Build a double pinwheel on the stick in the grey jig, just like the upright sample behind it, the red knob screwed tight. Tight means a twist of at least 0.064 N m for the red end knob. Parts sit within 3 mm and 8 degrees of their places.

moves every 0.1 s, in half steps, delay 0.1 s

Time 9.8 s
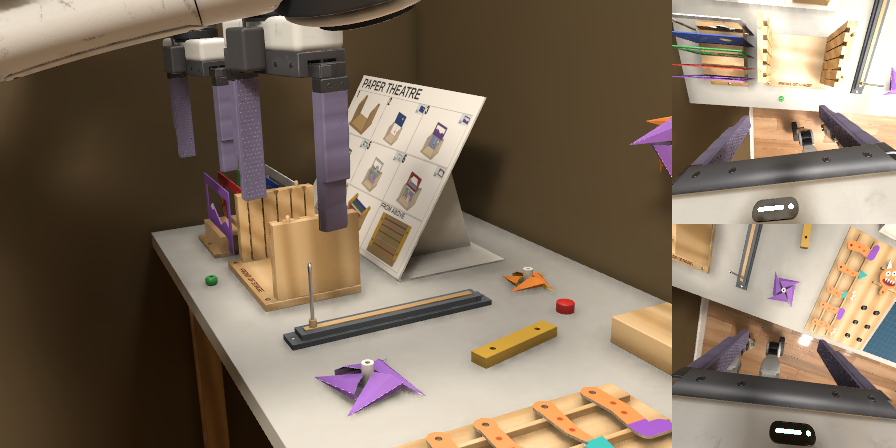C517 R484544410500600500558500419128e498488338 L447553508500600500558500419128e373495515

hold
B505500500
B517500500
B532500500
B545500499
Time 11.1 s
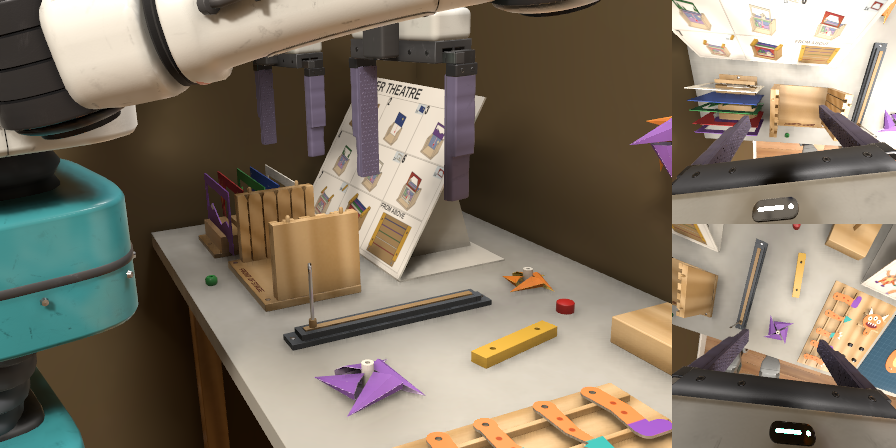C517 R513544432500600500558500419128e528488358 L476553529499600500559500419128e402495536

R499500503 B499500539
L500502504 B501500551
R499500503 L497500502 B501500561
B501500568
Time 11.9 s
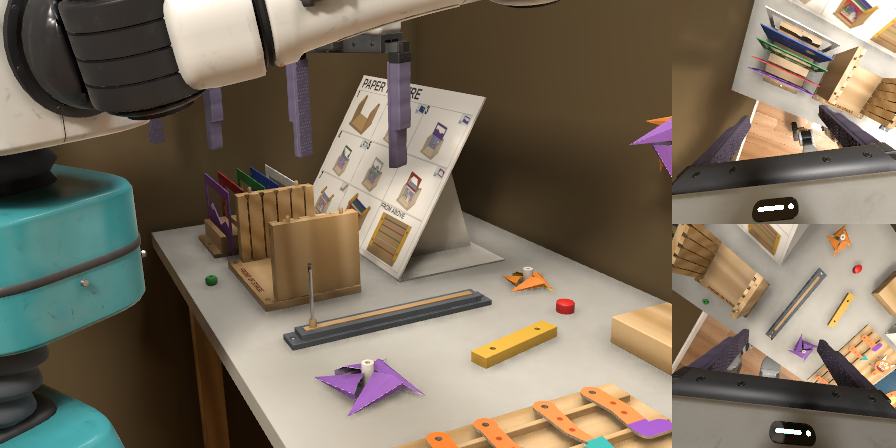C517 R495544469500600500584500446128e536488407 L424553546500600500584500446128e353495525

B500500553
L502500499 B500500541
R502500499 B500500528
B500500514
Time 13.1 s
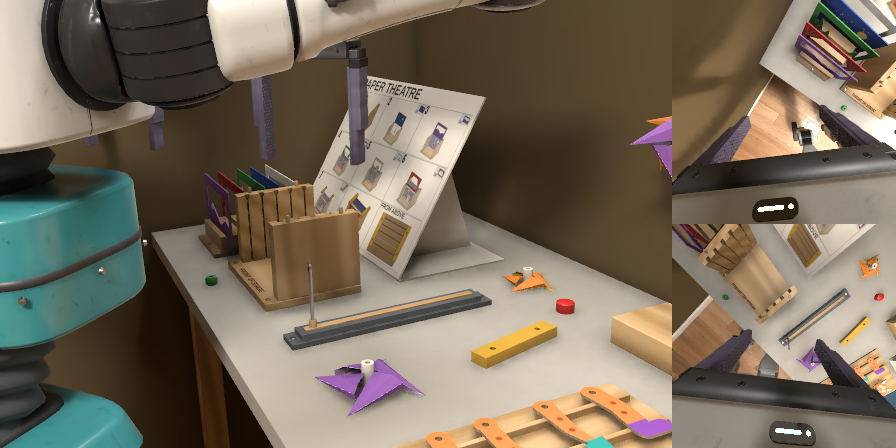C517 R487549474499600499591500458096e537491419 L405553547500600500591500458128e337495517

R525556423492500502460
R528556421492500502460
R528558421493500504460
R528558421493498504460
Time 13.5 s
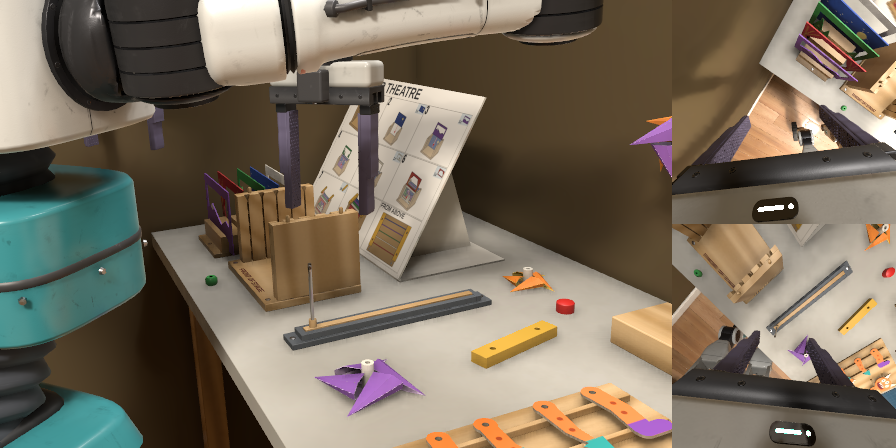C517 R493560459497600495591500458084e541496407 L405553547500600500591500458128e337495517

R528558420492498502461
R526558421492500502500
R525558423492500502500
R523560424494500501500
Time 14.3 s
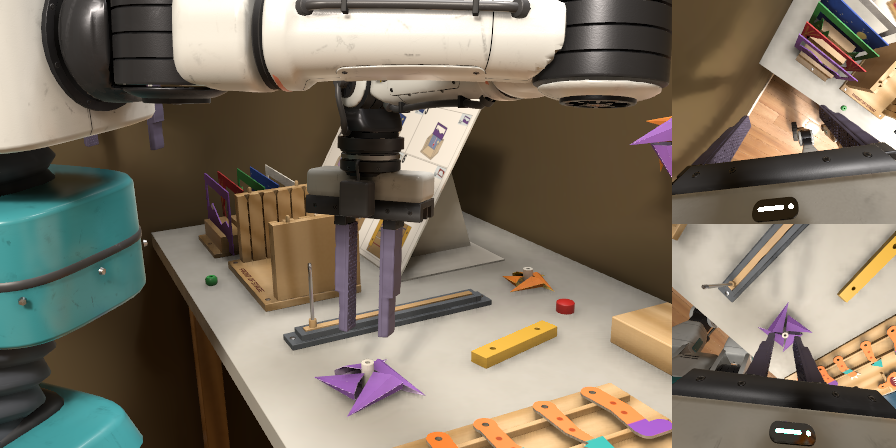C517 R501586428494599487591500458034e541505373 L405553547500600500591500458128e337495517

hold
R501504502
hold
R500500500
R500502500
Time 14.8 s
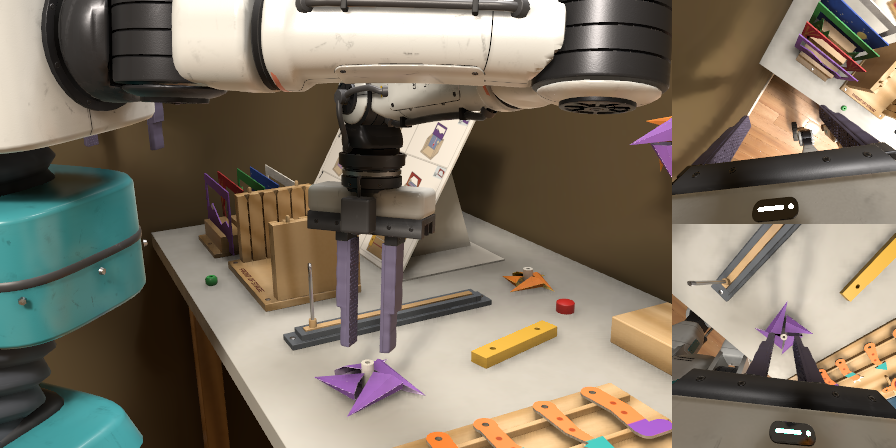C517 R501589428494599487591500459034e541506372 L405553547500600500591500458128e337495517

R499512498
R499522498
R498526497
R498524497
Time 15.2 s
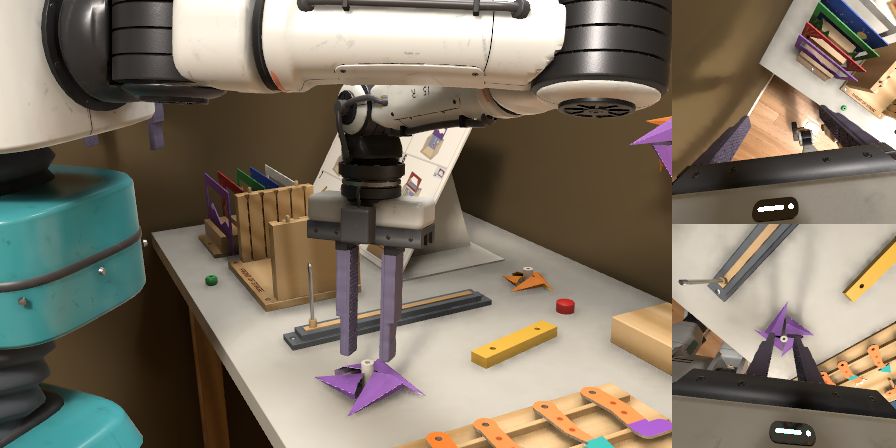C517 R501592428495599487591500459034e541506373 L405553547500600500591500458128e337495517

R501514497
hold
hold
R500500500500500500475
hold
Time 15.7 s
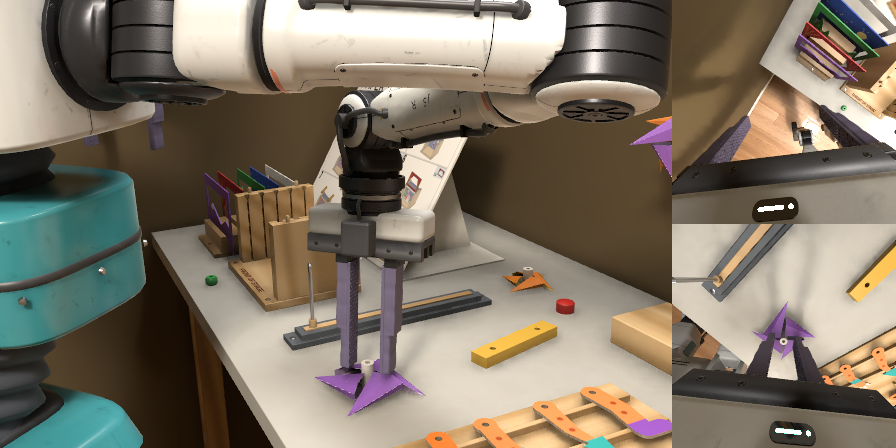C517 R501594427495599487591500459034e541507373 L405553547500600500591500458128e337495517

hold
hold
hold
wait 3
R499482503
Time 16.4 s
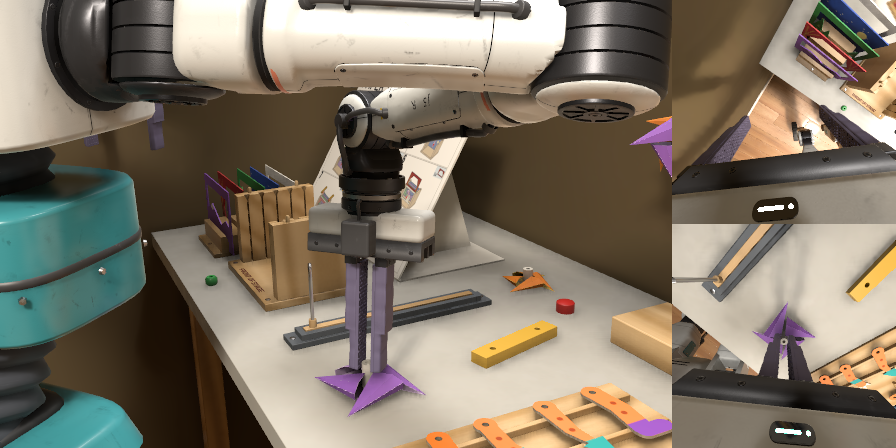C517 R501594427494599487591500459013e541507373 L405553547500600500591500458128e337495517

R502462508
R504438519500508500500
R505418532500514500500
R499412547498518501500e508478537 Le499500498
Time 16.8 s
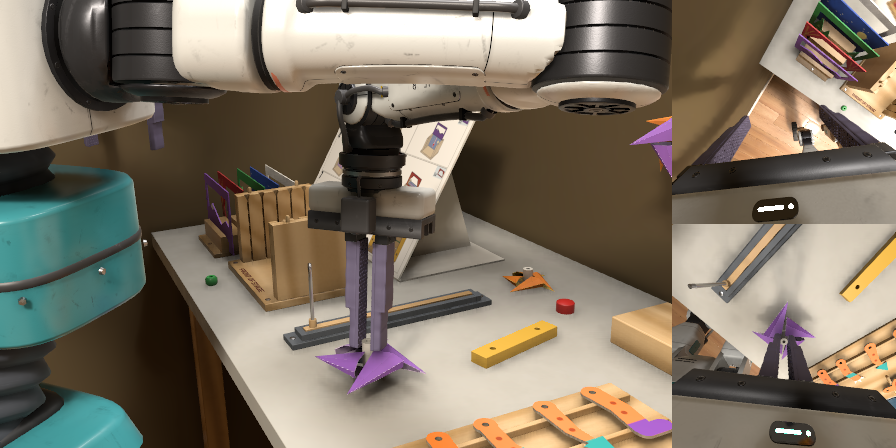C517 R502584430494599488589500455013e541505374 L405553547500600500591500458128e337495517

R491418556498520501500
R477428564498522501500
R461440569500522500500
R445458573500520500500
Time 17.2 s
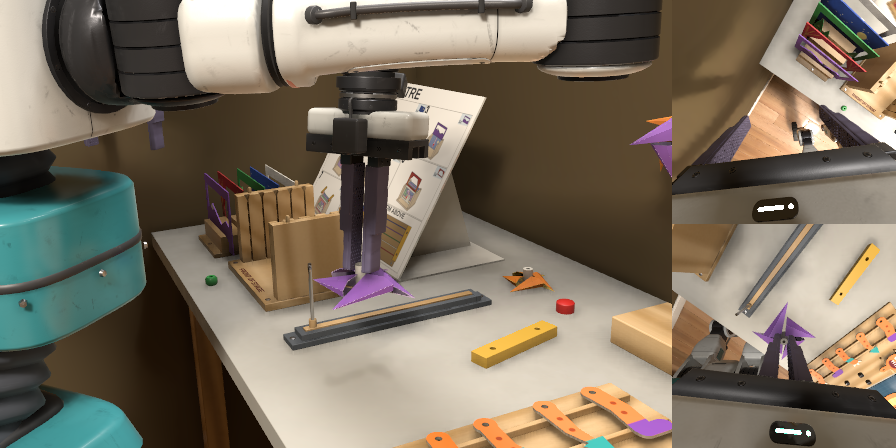C517 R500568441492599488582500443013e543501384 L405553547500600500591500458128e337495517

R438476568500518500500
R444496555501516502500
R458512540503514501500
R480522521
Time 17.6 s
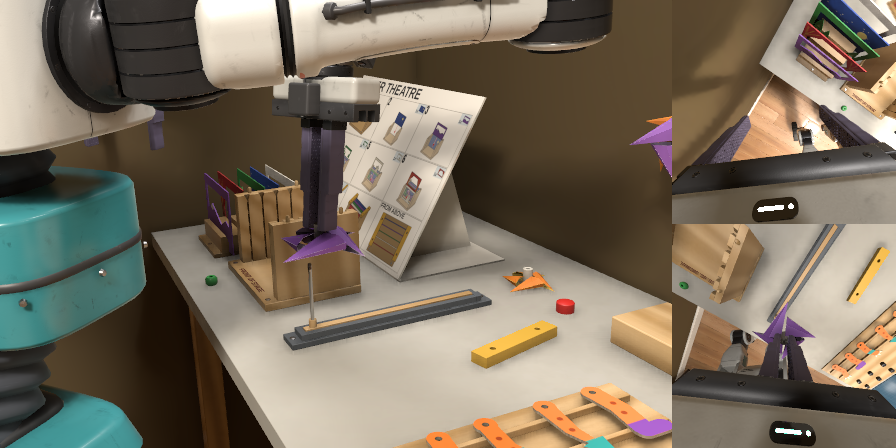C517 R487562455491599489574499433013e542498405 L405553547500600500591500458128e337495517

R494524506501502502500
R500516500
hold
hold
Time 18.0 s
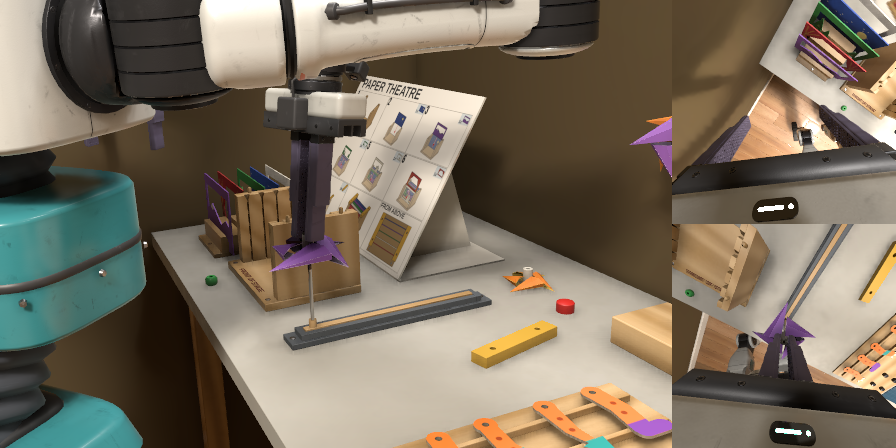C517 R485567458490599490571500430013e541500408 L405553547500600500591500458128e337495517

hold
R500506500
R500510500
R500512500
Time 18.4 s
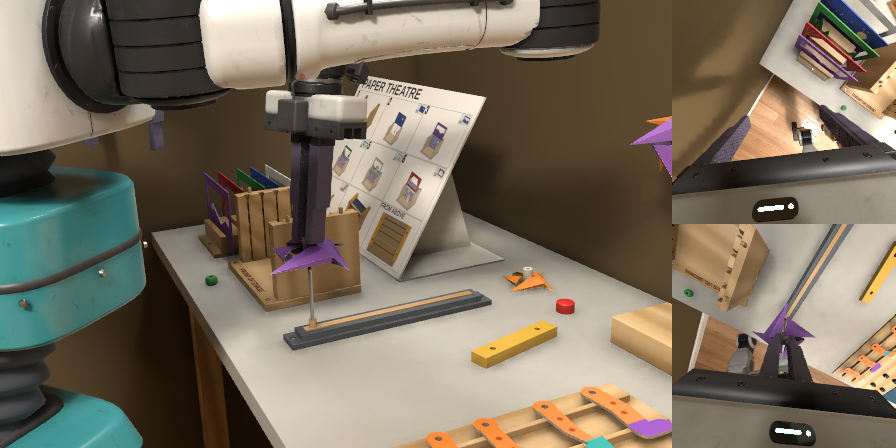C517 R485568458490599490571500430013e541500408 L405553547500600500591500458128e337495517

R500516500
R500526500
R500534500
R500544500
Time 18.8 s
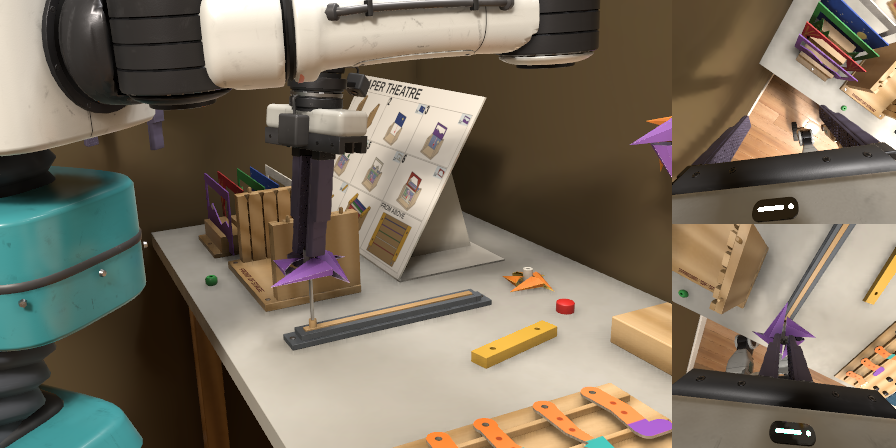C517 R485572458490599490571500430013e541502408 L405553547500600500591500458128e337495517

R500550500e499510503
R500550500e499510503
R500546500e498518504
R500536500
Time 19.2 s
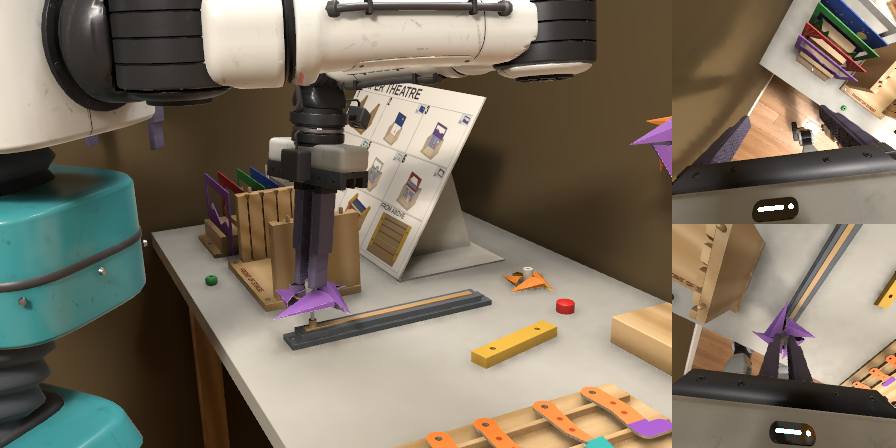C517 R485584458490599490571500430013e541506409 L405553547500600500591500458128e337495517

R500522500500500500523
R500510500
hold
hold
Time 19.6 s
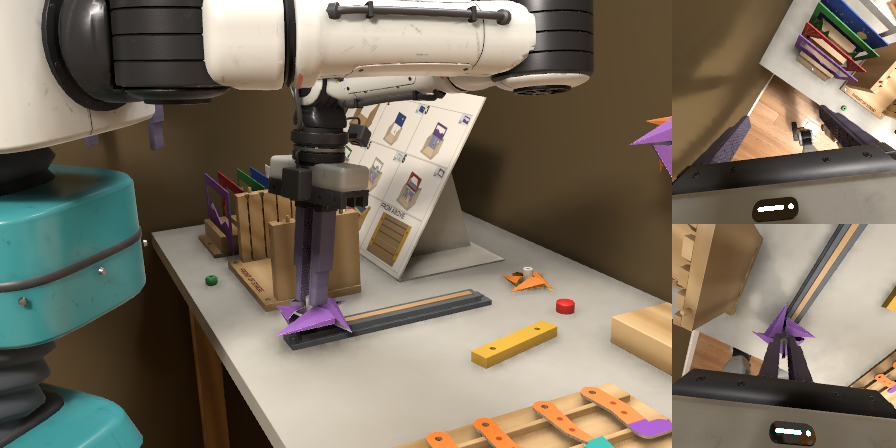C517 R485587458490599490571500430013e541507410 L405553547500600500591500458128e337495517

hold
hold
hold
hold
R500482500
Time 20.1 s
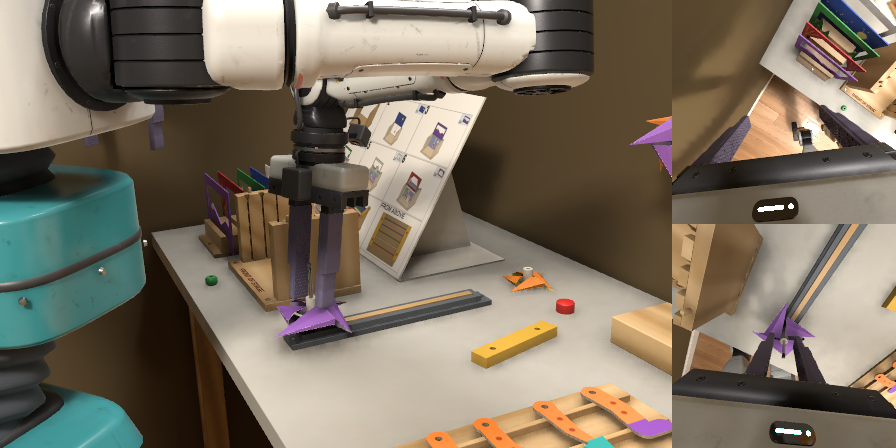C517 R485587458490599490571500430036e541507410 L405553547500600500591500458128e337495517

R500462500
R496436505
R490416510
R476420523502502499500
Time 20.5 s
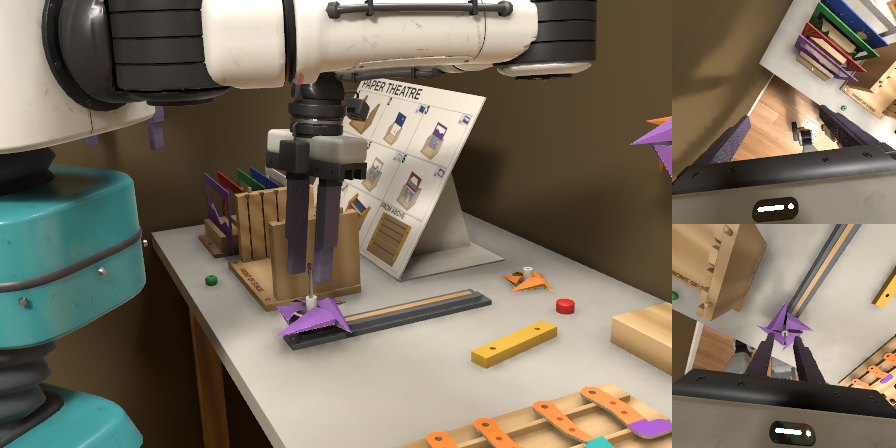C517 R484577459490599490571500430036e541504409 L405553547500600500591500458128e337495517

R460440539502506496500
R441472555502506496500e467476583
R430498563502506496500
R428516567504508495500
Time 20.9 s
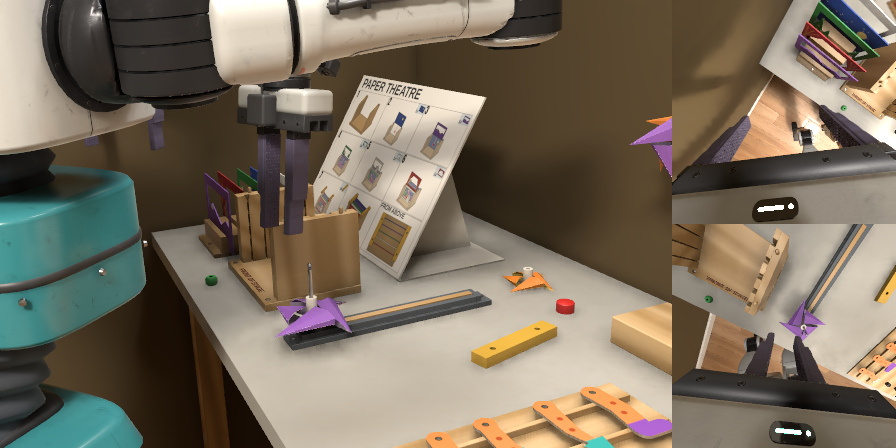C517 R472567470493599492568499427036e534498427 L405553547500600500591500458128e337495517

R431528568505508497500
R432536567505506497500
R435540567505506497500
R440542572505508497500
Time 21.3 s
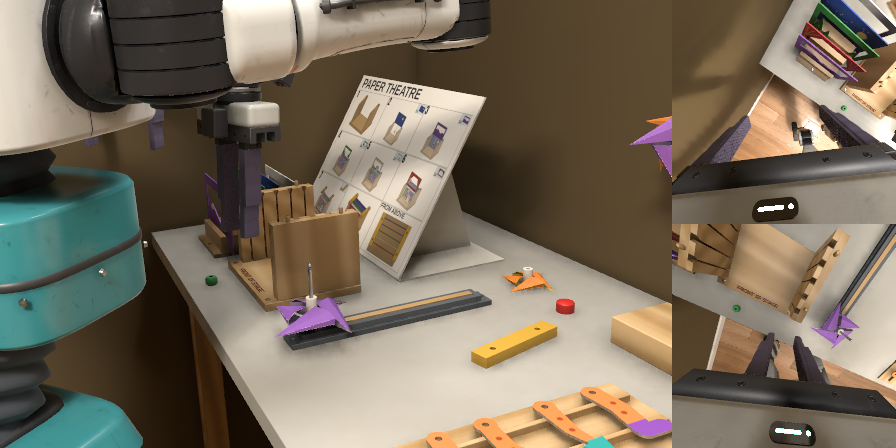C517 R457574485496600495564499423036e521501445 L405553547500600500591500458128e337495517

R443544574507508496500
R450546577507506496500
R456548576505506497500
R470550568505506497500
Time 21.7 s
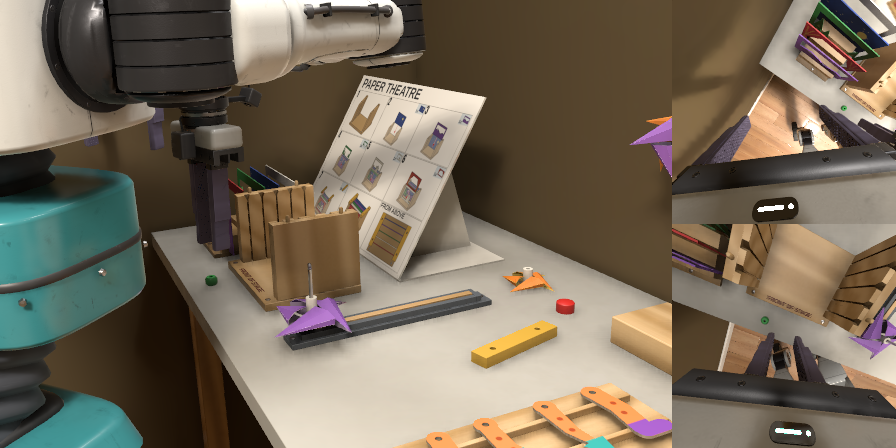C517 R447582500499600498560499420036e510505455 L405553547500600500591500458128e337495517

R483550554505504497500
R495542531
R500532512
R503518501
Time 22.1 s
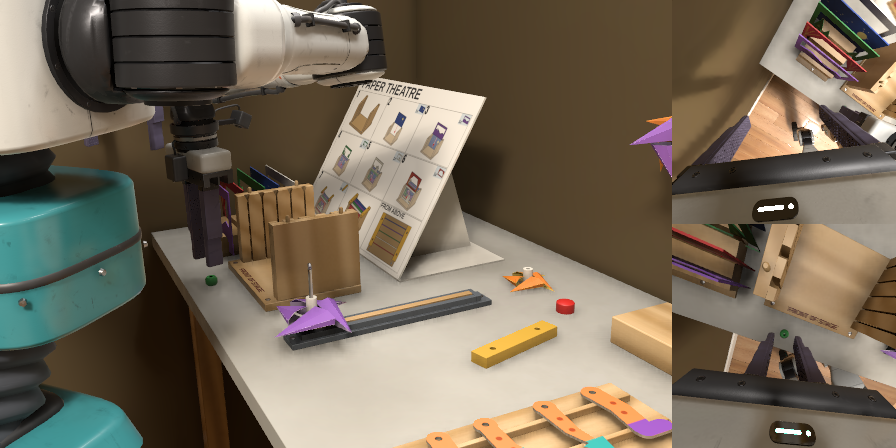C517 R444592509500600499558499419036e499511461 L405553547500600500591500458128e337495517

hold
hold
hold
hold
R501514502
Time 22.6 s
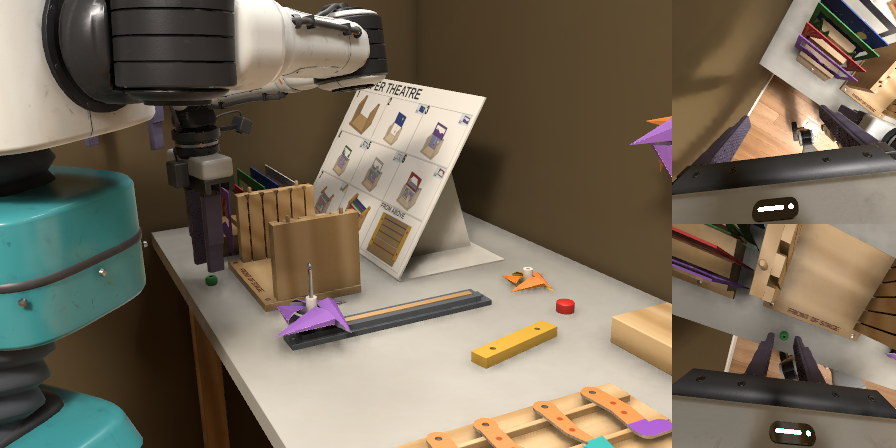C517 R444593509500600500558500419036e499511460 L405553547500600500591500458128e337495517

R501528502
R500532500
R500528500
R500516500
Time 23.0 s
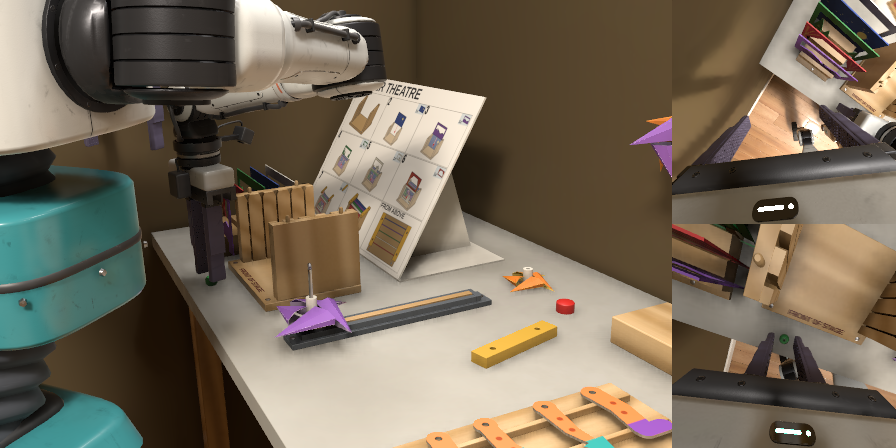C517 R444599509500600500558500419036e498515460 L405553547500600500591500458128e337495517

hold
hold
R500500500500500500477
hold
hold
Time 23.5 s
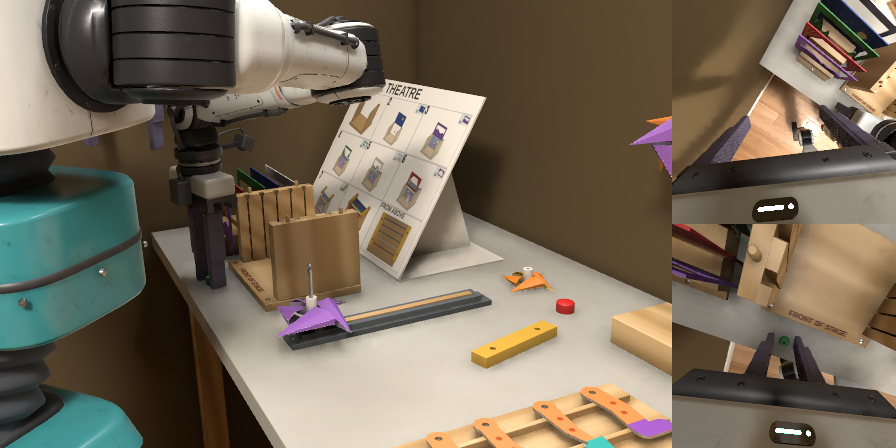C517 R444600509500600500558500419036e498515460 L405553547500600500591500458128e337495517

hold
hold
hold
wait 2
R504486495
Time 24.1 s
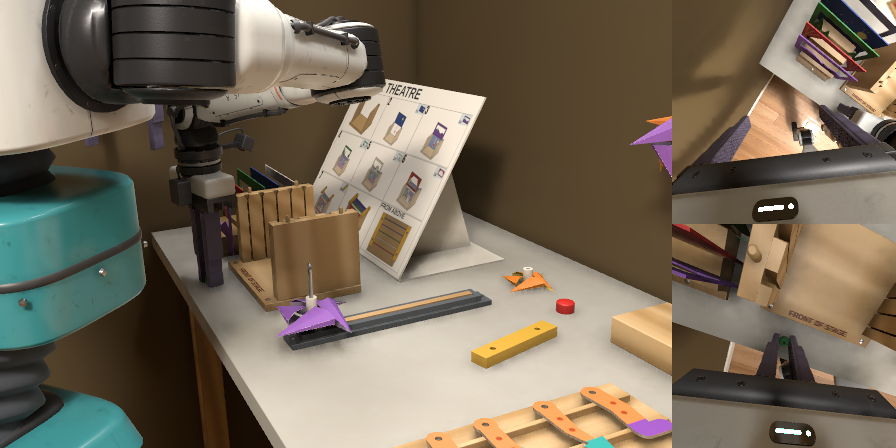C517 R444600509500600500558500419017e498515460 L405553547500600500591500458128e337495517

R511472487
R524460465
R537454444
R545454430
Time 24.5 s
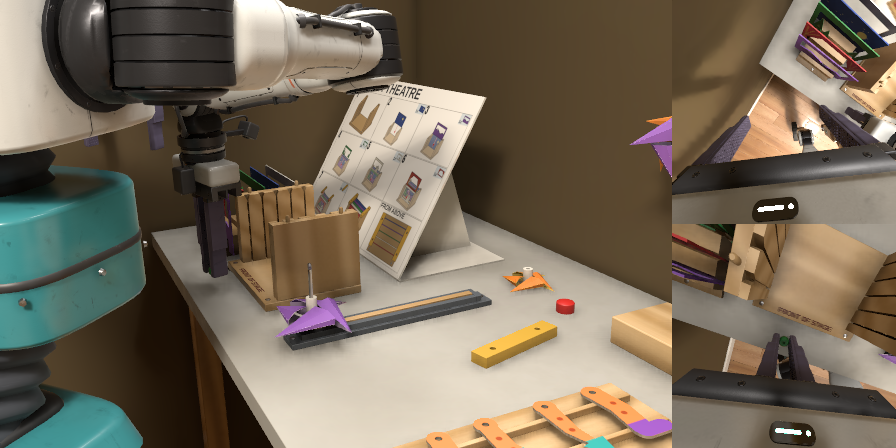C517 R449592502500600501558501419017e507510456 L405553547500600500591500458128e337495517

R548458424e566464455
R549462421e565468449
R551464420
R554466421
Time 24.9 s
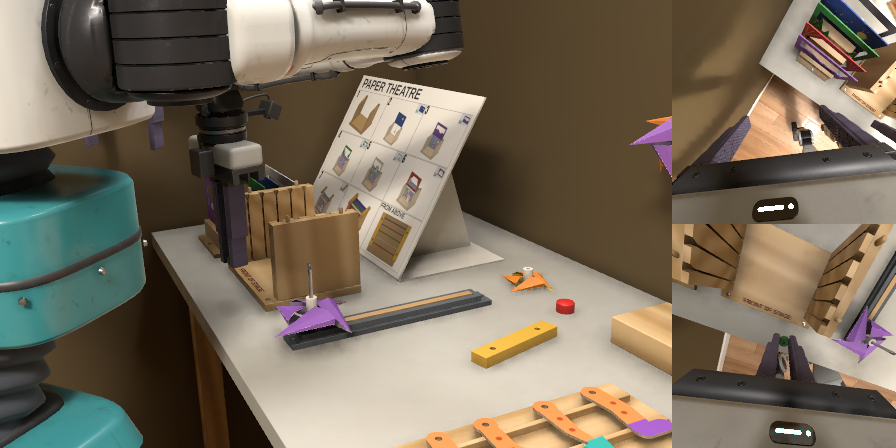C517 R458584487500600501558501419017e519504448 L405553547500600500591500458128e337495517

R556464424
R558466425
R560466428
R564464435
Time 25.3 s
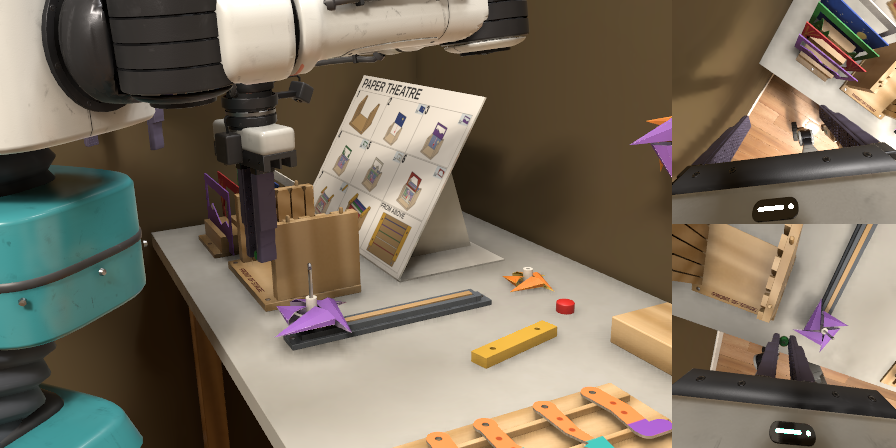C517 R470576470500600501558501419017e532500432 L405553547500600500591500458128e337495517

R564466442
R556476456
R542488473e518490443
R525504488
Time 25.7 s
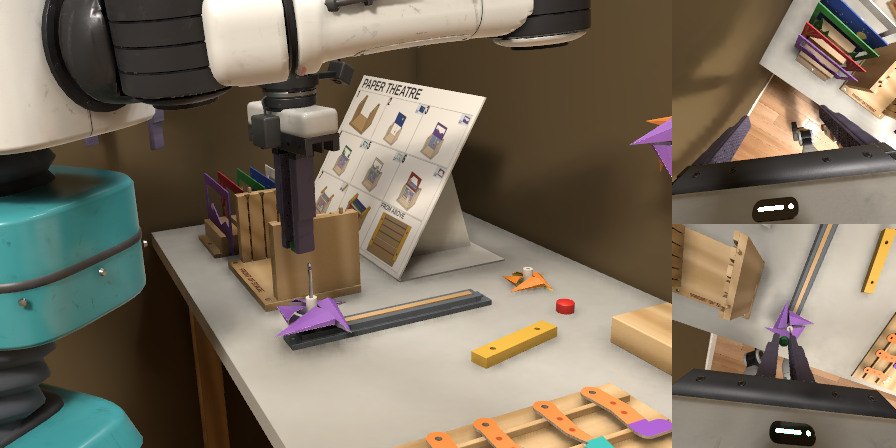C517 R483570459500600501558501419017e540498412 L405553547500600500591500458128e337495517

R509516495
R500514500
hold
hold
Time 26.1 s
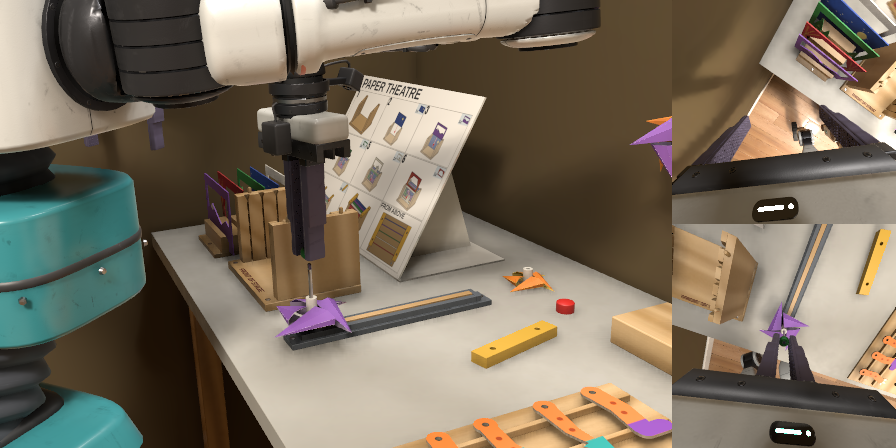C517 R485572458500600500558500419017e541498409 L405553547500600500591500458128e337495517

hold
R502506499
R502510499
R500512500
R501514502
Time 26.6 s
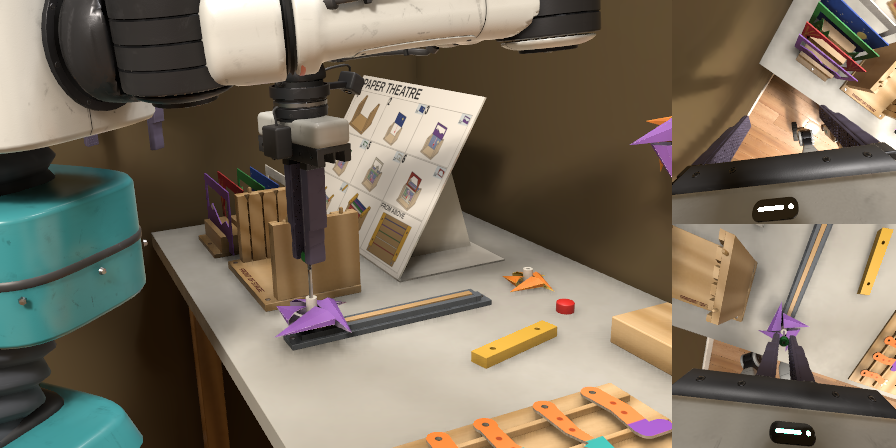C517 R485574458500600500558500419017e541498409 L405553547500600500591500458128e337495517

R501522502
R500530500
R500536500
R500540500
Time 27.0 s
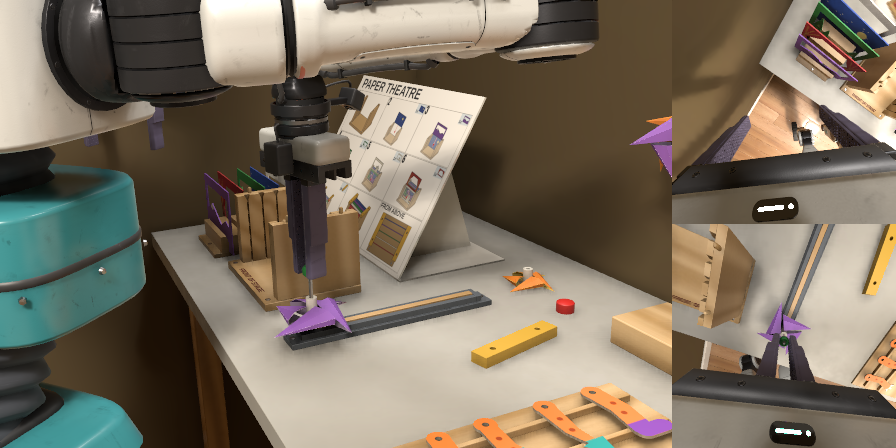C517 R485580458500600500558500419017e541502409 L405553547500600500591500458128e337495517

R500532500
R500520500500500500517
hold
R500502500
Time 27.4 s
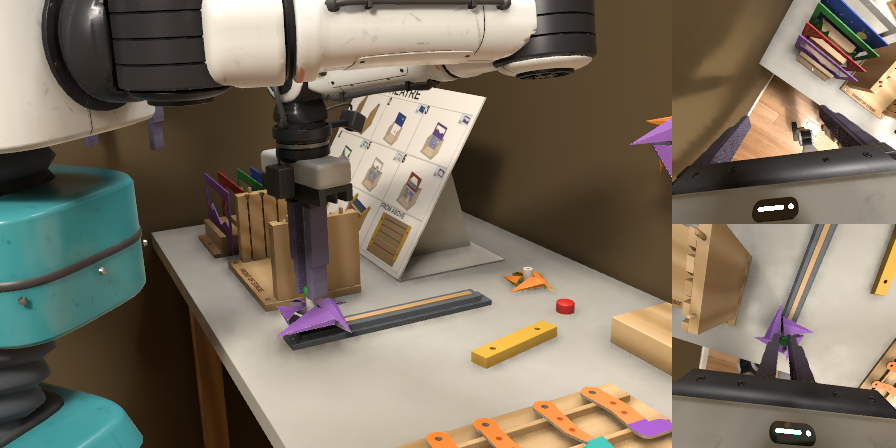C517 R485585458500600500558500419017e541504410 L405553547500600500591500458128e337495517

R500500500
hold
hold
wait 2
R501484502
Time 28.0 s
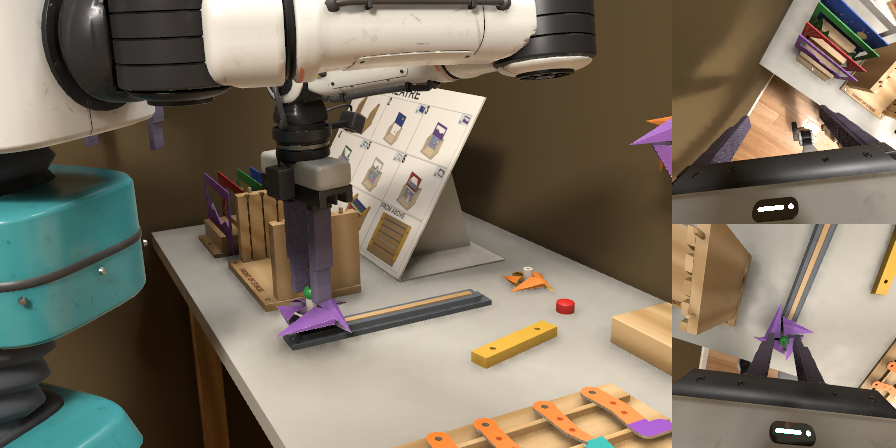C517 R485585458500600500558500419034e541504410 L405553547500600500591500458128e337495517

R508468507502500499500
R530462524
R553466541502500499500
R577478550502500496500
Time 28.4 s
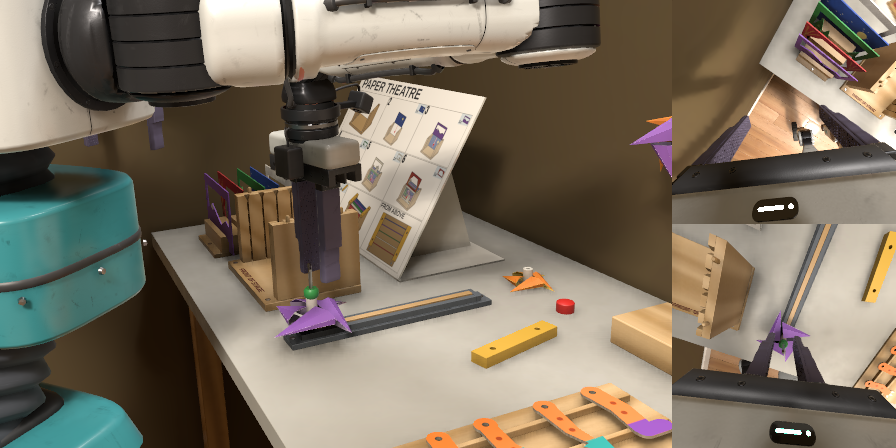C517 R490579462501600501558500419034e541502408 L405553547500600500591500458128e337495517

R589490550e503488485
R594498547502500496500
R596504546
R598510543502500496500
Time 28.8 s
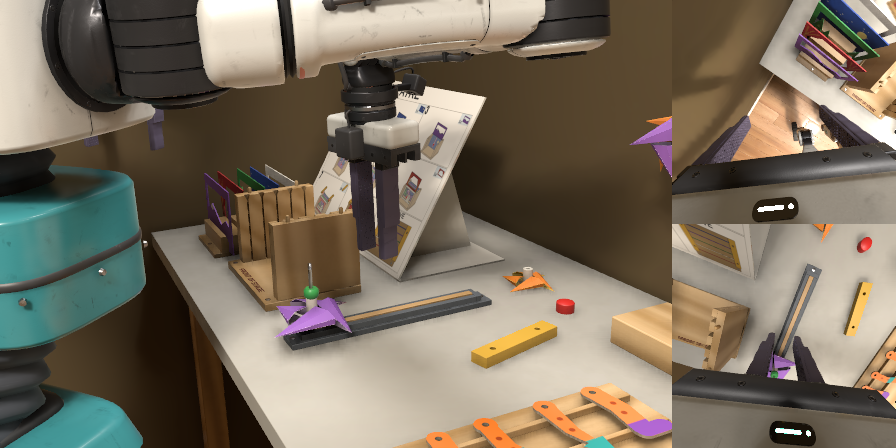C517 R509577472503600502558500419034e542500405 L405553547500600500591500458128e337495517

R597514541504500495500
R596516539504500495500
R597516541503500494500
R597516541
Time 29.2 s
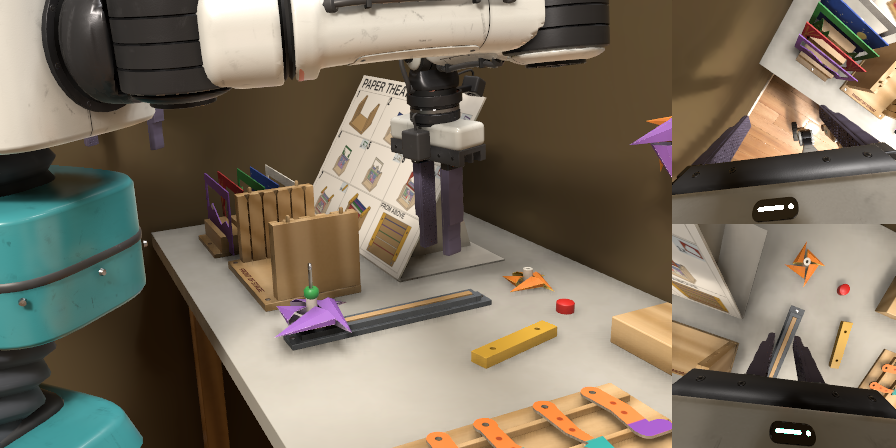C517 R531580481505600504558500419034e542501405 L405553547500600500591500458128e337495517

R594518543504500495500
R593520546
R588520549504500495500
R573522546
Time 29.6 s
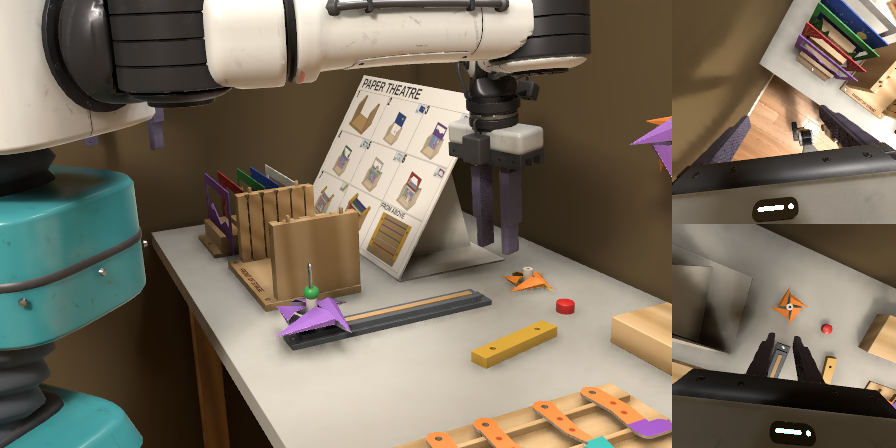C517 R554584492507600506558501419034e540505414 L405553547500600500591500458128e337495517

R555522540
R528524525
R509524511
R501516502
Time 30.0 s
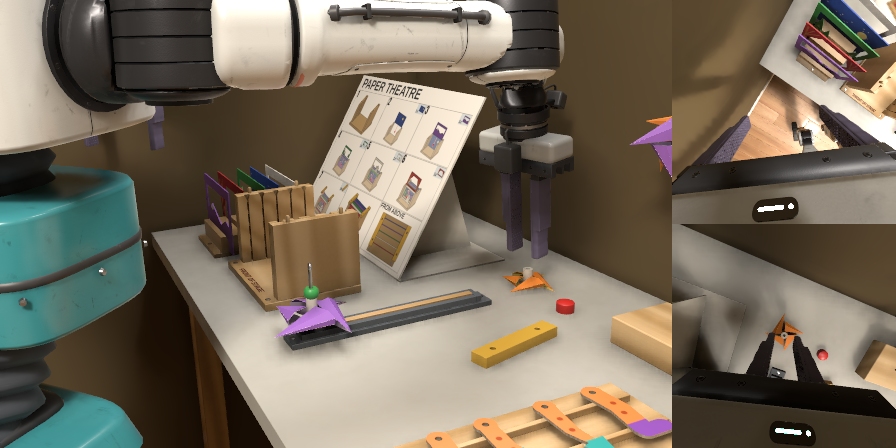C517 R562589497507600506558501419034e537507422 L405553547500600500591500458128e337495517

hold
hold
R498500501
R498502501
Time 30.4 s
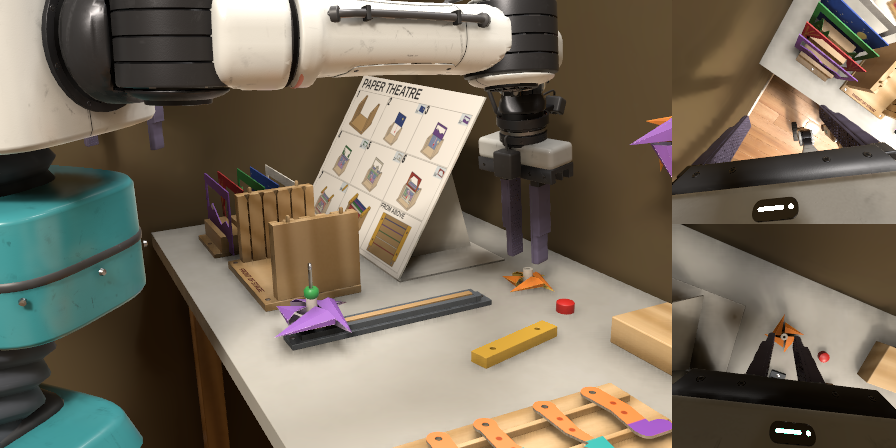C517 R562590497508599506558500419034e537508422 L405553547500600500591500458128e337495517

R501514502
R501526502
R501528502
R504522502e495502512
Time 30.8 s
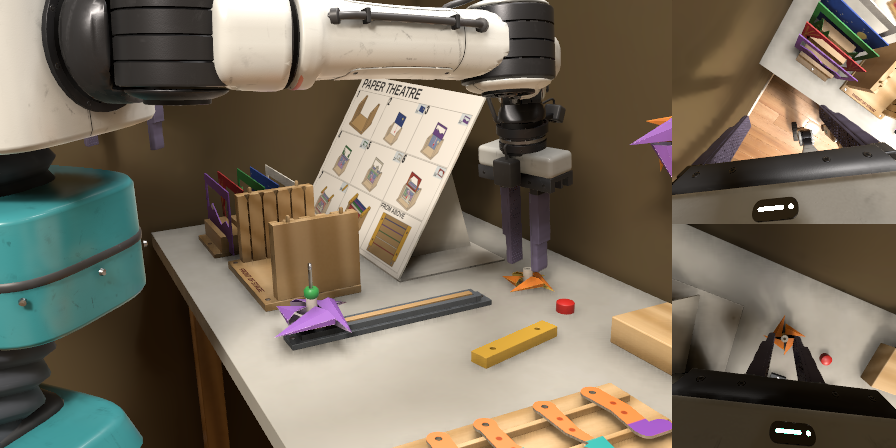C517 R562594497508599506559500419034e536509423 L405553547500600500591500458128e337495517

R503514501e497498506
R500504500e500500500
hold
R500500500500500500476
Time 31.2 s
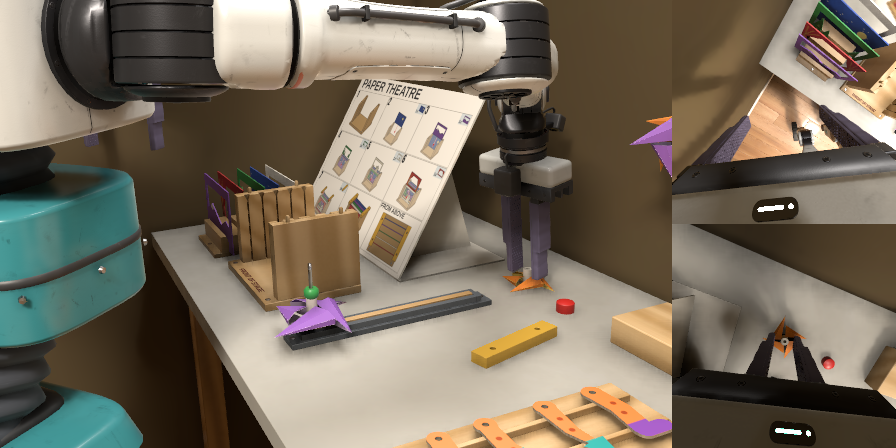C517 R562596497508599506558500419034e535510424 L405553547500600500591500458128e337494517

hold
R500500500
hold
hold
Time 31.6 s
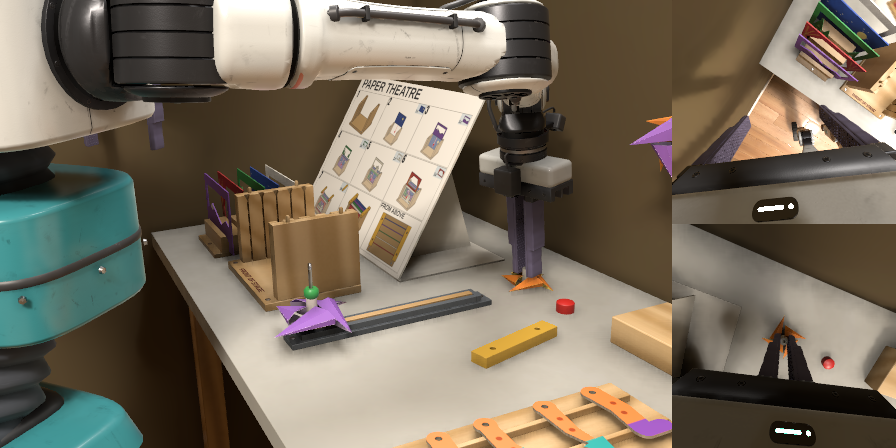C517 R563596497508599506558501419013e535510424 L405553547500600500591500458128e337494517

hold
R500500500500500500496
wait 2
R494486497
R482470492
R455458482
R429454469498502501500
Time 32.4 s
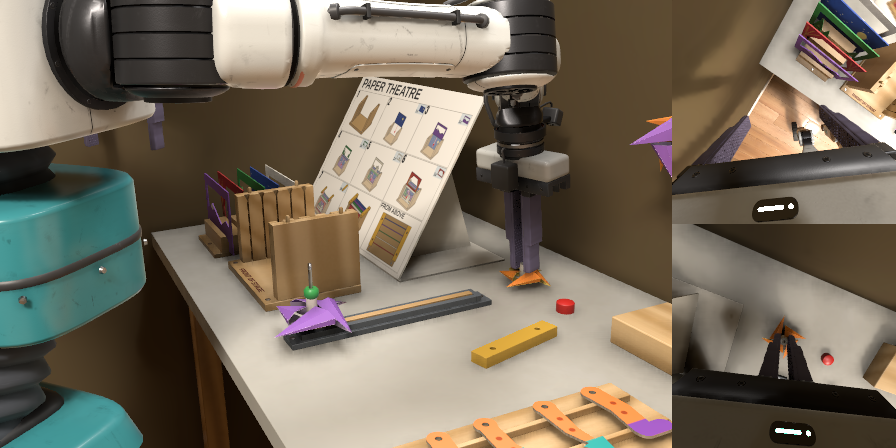C517 R559592496508599507558501419013e538507419 L405553547500600500591500458128e337494517

R415454461498512501500
R411458457498522501500
R409462453498528501500
R410466452498530501500
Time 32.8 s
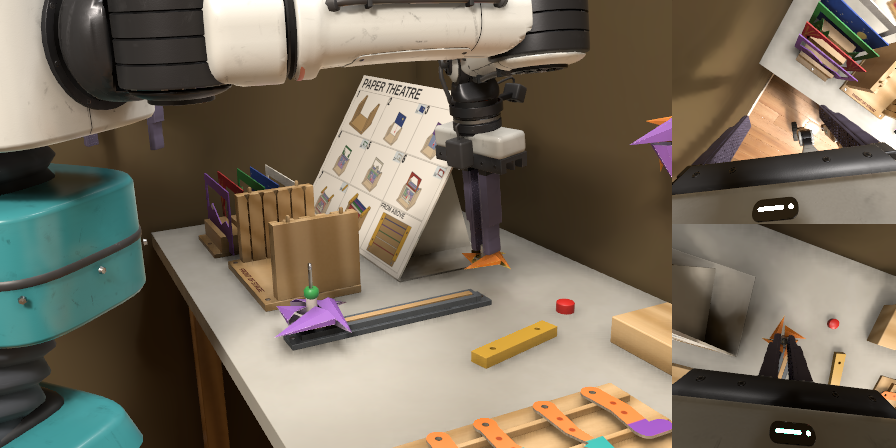C517 R541582488510599506549500413013e541502409 L405553547500600500591500458128e337494517

R409468451499530503500
R408468452499528503500
R408468452499528503500
R407472450497530502500e499482503
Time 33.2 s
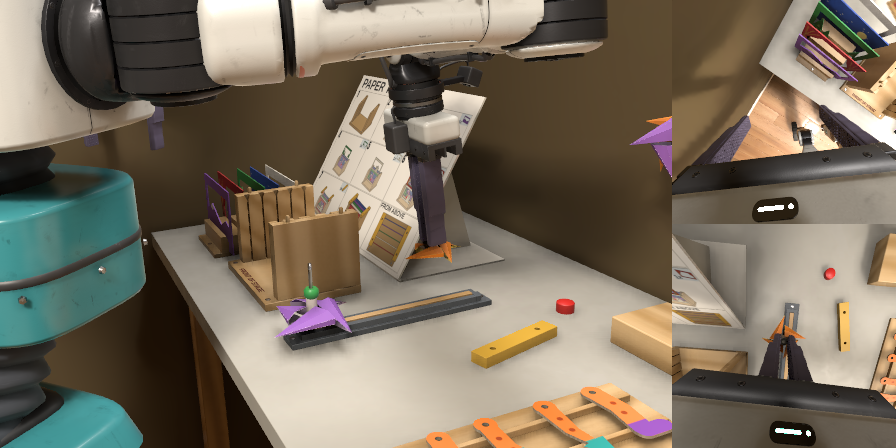C517 R523576479511599505531501405013e542500406 L405553547500600500591500458128e337494517

R408474449497530502500
R408474449498528501500
R407474450498528501500
R409476451498528501500
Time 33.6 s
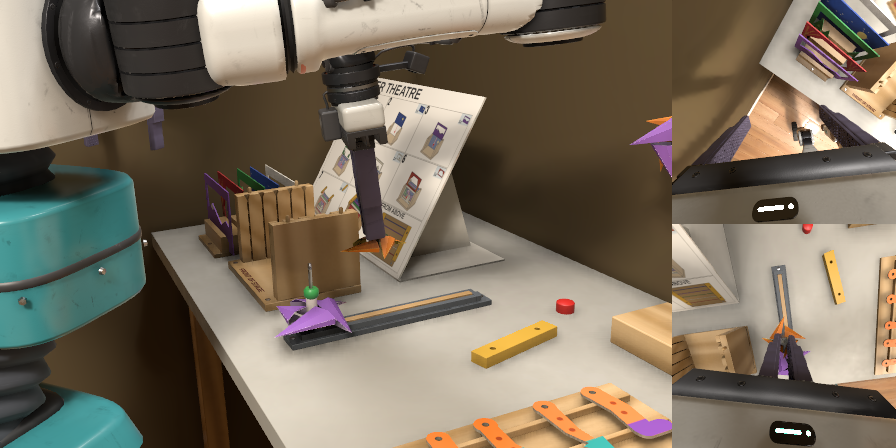C517 R501569467511599502507501400013e541496409 L405553547500600500591500458128e337495517

R423484459499522503500
R443494468499514503500
R468510481497508502500
R487520494e499504510
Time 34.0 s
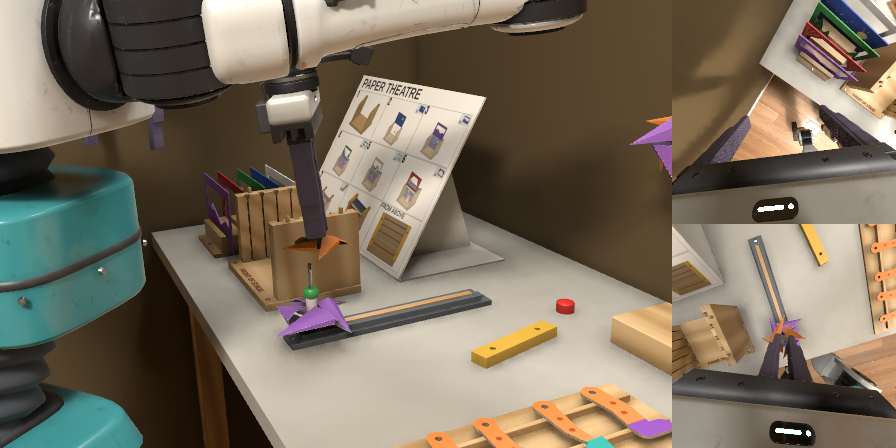C517 R486566458511599500493501400013e539495415 L405553547500600500591500458128e337495517

R497514499e499500503
R500504500
hold
hold
